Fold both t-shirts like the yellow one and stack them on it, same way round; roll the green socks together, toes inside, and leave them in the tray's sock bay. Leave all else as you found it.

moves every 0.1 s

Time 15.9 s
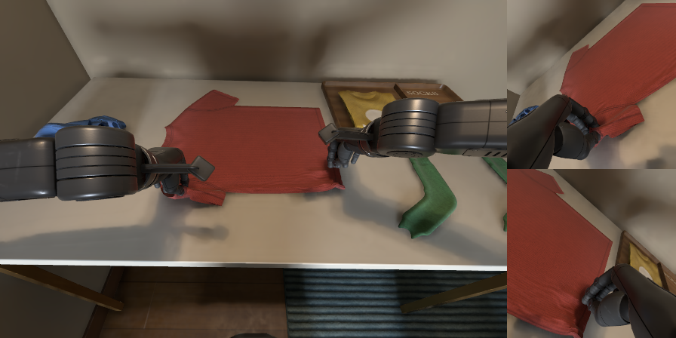C550 R554594337500600500499500600000t514553619i523552625m504552624r488551622l472552609e622519270 L466590315500600500500500400000t518455622i523442626m504449623r488451622l473449609e394544275 E500536

Rt504516490i498486494m500493497 L502496501
Rt502508494i498490496m500495498
Rt501500499i498496499m500497500
Rt499489504i498504502m501501501
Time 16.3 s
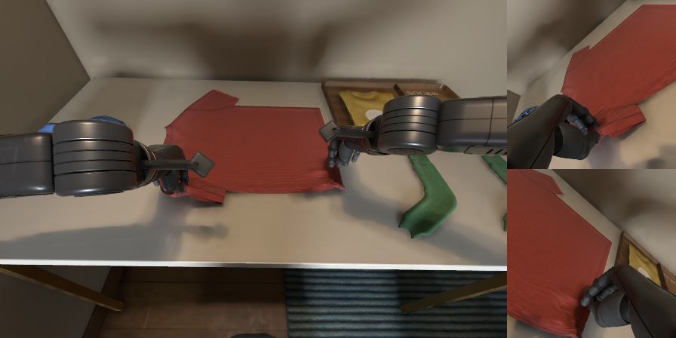C550 R554594337500600500499500600000t514555617i523549624m503550624r488551622l472552609e622519270 L466589315500600500500500400000t518455622i523442626m504449623r488451622l473449609e394543275 E500536

Rt499486505i499505503m501502501
Ri500504503
Rt499487504m500502501
R501501499t498488504i501503501 L504501499
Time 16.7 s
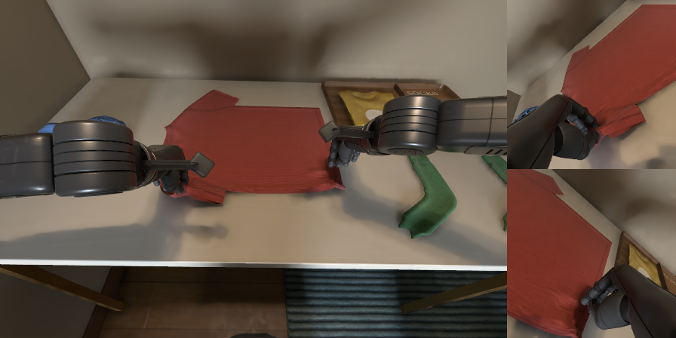C550 R554594337500600500499500600000t514552617i523551626m504550624r488551622l472552609e622519270 L466589315500600500500500400000t518455622i523442626m504449623r488451622l473449609e394543275 E500536

Rt498488503 L504502499
Ri501504501
Rt497488503i501504501
Ri501505501
Rt497489503i502506501
